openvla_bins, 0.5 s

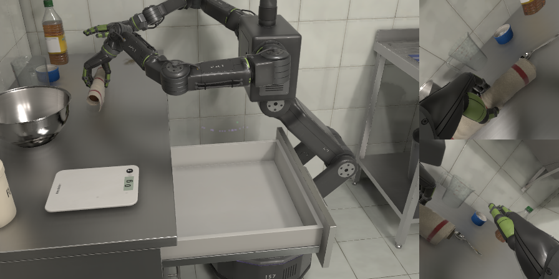R -408 -370 1686, -46 78 42, -88 -35 -31, 29, tips 56 104 74, 27 143 97, 4 153 102, -18 145 97, -40 123 85. L -410 -207 1543, -2 87 50, 100 6 -5, 30, tips 17 -22 125, 21 -68 126, 4 -66 126, -13 -64 122, -28 -62 110. Base. Camera 1572, -1 -86 -51

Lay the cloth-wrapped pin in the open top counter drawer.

128 128 128 128 128 128 78 128 128 128 128 128 128 128 128 128 128 128 128 128 128 128 207 131 90 128 128 128 39 127 131 128 128 127 128 128 127 128 128 128 128 128 128 128 128 128 128
